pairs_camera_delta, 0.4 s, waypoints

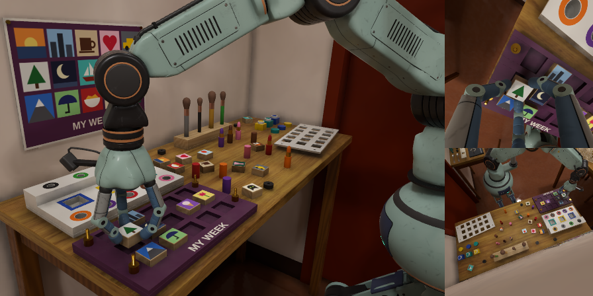R -157 136 560, -5 95 32, 55 -24 80, 35, tips 0 -23 146, 24 13 147, -24 13 146. Base. Camera 370, 4 -94 -33

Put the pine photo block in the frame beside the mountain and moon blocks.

position x=+0 y=+2 z=+1 rotation rx=-0.2 ry=-0.2 rz=+0.2 grip=-15 thumb thumb_x=+0 thumb_y=+3 thumb_z=-1 index index_x=-8 index_y=-3 index_z=-2 middle middle_x=+7 middle_y=-3 middle_z=-3 | base forward=+0 left=+0 turn_left=+0.0
